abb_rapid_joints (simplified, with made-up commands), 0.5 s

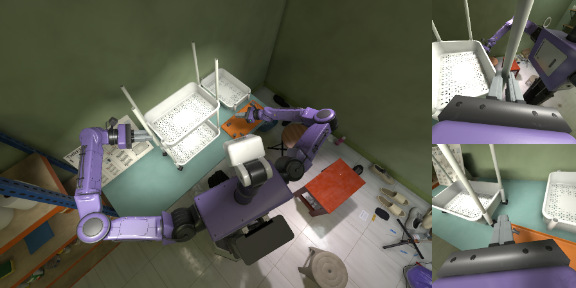R joints 121 71 24 104 36 -22 57, 557 -292 195, 63 63 -45, 71 -70 0, 0. L joints 143 63 44 89 35 -106 128, 457 229 526, -23 -91 -34, -97 24 0, 13. Torso joints 827. Base. Camera -36 136 1259, 40 -18 -90, -45 -89 -2
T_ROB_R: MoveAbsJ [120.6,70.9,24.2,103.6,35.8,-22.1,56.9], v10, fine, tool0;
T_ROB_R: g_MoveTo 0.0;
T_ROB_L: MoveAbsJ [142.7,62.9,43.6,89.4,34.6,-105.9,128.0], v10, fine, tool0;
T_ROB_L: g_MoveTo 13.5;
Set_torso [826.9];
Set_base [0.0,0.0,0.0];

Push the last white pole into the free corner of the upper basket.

T_ROB_R: MoveAbsJ [120.5,70.8,24.2,103.6,35.8,-22.2,56.9], v10, fine, tool0;
T_ROB_L: MoveAbsJ [139.4,58.6,44.1,88.7,34.5,-100.8,123.1], v80, fine, tool0;
T_ROB_L: g_MoveTo 0.5;
Set_base [-0.1,0.0,0.0];
